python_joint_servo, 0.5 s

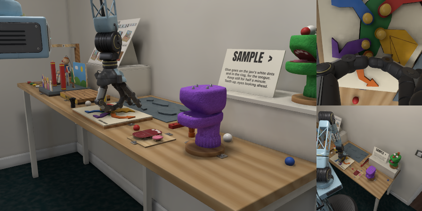R joints -53 50 -2 122 5 7 22, 391 411 30, 3 2 -100, 90 42 3, 0, tips 0 -13 155, 30 115 164, 0 7 157, -30 116 165. Torso joints 608. Camera 186 -746 313, 32 92 -22, 94 -33 -1
arm.servo_j([-0.925, 0.866, -0.030, 2.124, 0.088, 0.124, 0.381])
arm.gripper.move(0.000)
arm.move_thumb(0.000, -0.013, 0.155)
arm.move_index(0.030, 0.115, 0.164)
arm.move_middle(0.000, 0.007, 0.157)
arm.move_ring(-0.030, 0.116, 0.165)
torso.move(0.608)

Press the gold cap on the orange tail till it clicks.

arm.servo_j([-0.930, 0.840, -0.034, 2.134, 0.089, 0.141, 0.382])
arm.move_thumb(0.000, -0.012, 0.157)
arm.move_index(0.030, 0.116, 0.164)
arm.move_middle(0.000, 0.005, 0.159)
arm.move_ring(-0.030, 0.115, 0.164)
torso.move(0.606)
